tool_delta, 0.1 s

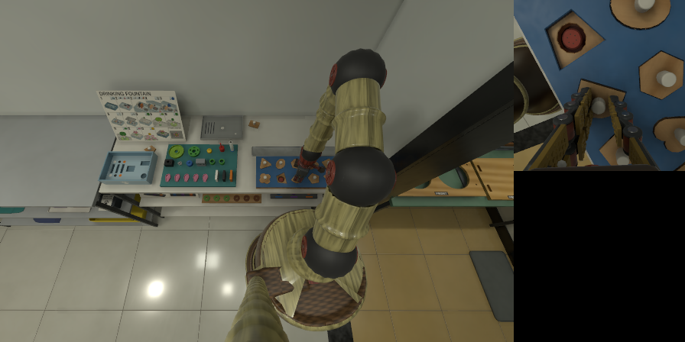R 227 1010 422, 0 100 1, 35 -1 94, 25. Base. Camera 1866, 0 91 41, 100 0 0

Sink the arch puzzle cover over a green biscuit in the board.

R501500487500500500508 B500500500
